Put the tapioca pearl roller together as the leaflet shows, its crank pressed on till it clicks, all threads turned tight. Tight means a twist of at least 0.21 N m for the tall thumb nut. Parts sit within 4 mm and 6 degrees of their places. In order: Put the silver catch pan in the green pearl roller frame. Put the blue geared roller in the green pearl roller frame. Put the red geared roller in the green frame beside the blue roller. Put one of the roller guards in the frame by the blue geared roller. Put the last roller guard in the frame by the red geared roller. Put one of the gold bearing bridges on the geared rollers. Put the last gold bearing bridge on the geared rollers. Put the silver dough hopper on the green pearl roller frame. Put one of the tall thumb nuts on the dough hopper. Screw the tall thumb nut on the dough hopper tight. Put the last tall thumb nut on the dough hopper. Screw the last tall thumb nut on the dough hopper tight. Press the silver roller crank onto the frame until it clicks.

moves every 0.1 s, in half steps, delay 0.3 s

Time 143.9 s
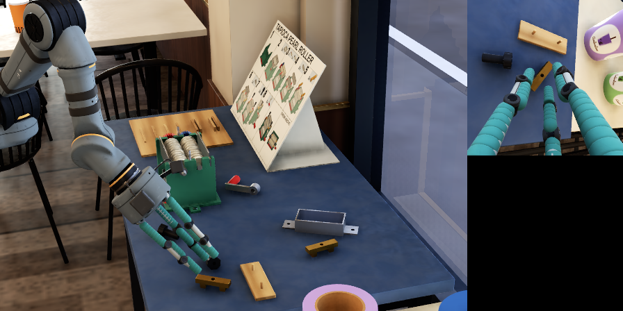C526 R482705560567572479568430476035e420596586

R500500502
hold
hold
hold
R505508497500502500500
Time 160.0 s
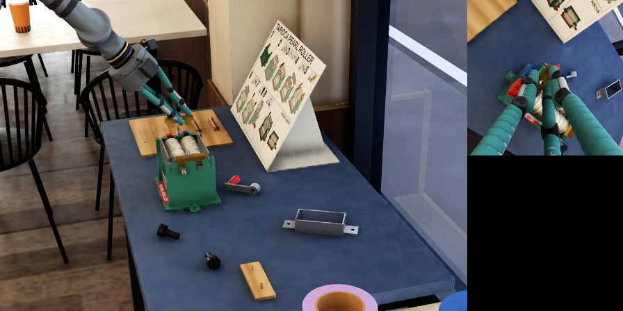C526 R466680675559579515577439520020e379585650

R498504498
hold
R498500500
hold
hold
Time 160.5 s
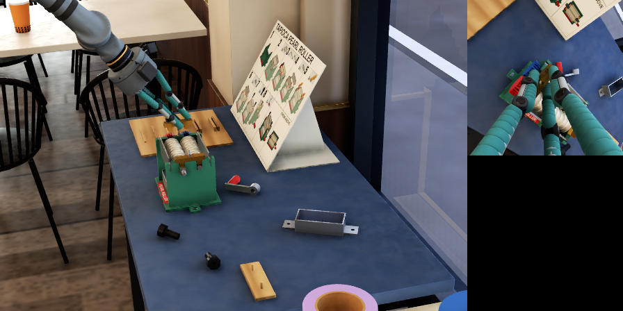C526 R465682674558580514578440519019e378587650

hold
R500500500
R500502500
R500506500
R500508500
R500510500
R500510500
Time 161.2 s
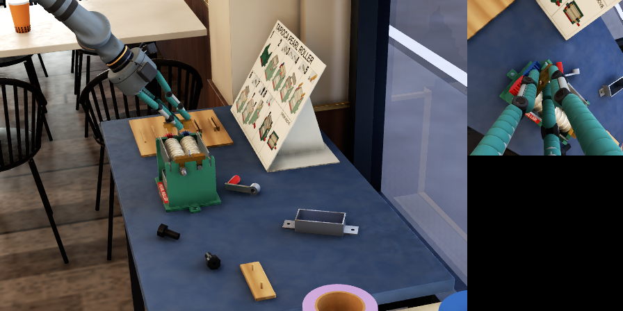C526 R465682674558580514578440519019e378587651

R500510500
R498510500
R498510500
R500508500
R500510500
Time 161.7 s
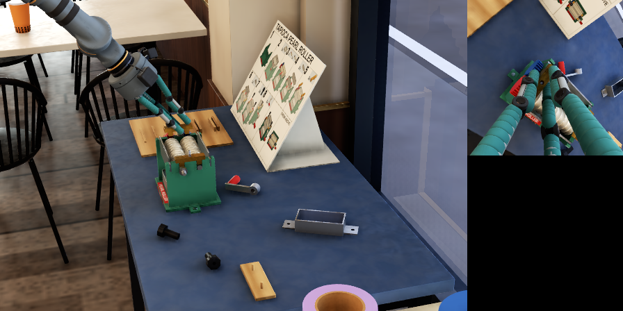C526 R465685674558580514578440519020e379589651

R500510500
R500508500
R500508500
hold
hold
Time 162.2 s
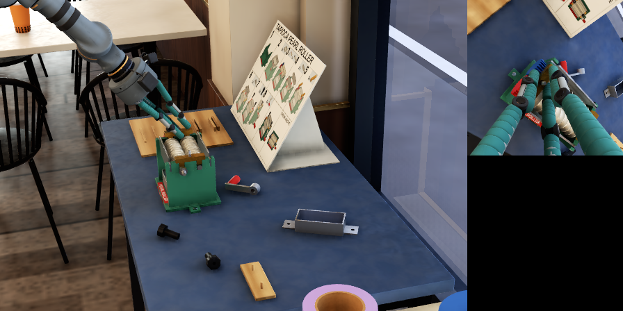C526 R465688674559580514578440519020e379591651

hold
R498504500500500502510
R498504500500500502508
hold
hold
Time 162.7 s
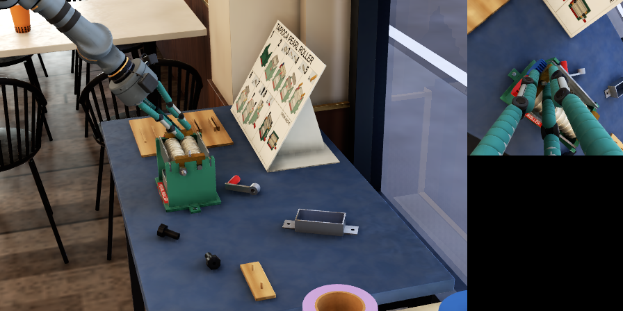C526 R465688674559580514578440519020e379592651

R500496500
R498488500
R496478497
R495464493496498499500
R503452480491494496500
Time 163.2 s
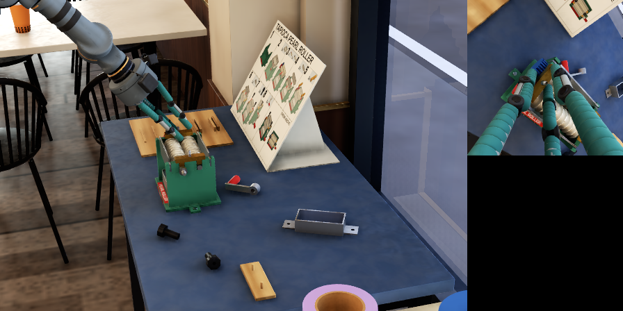C526 R465688674558580514578440519028e380592651

R520448465485486495500
R544454447476480496494
R569470429468476494500
R584482417467472494500
R588494414468474494500
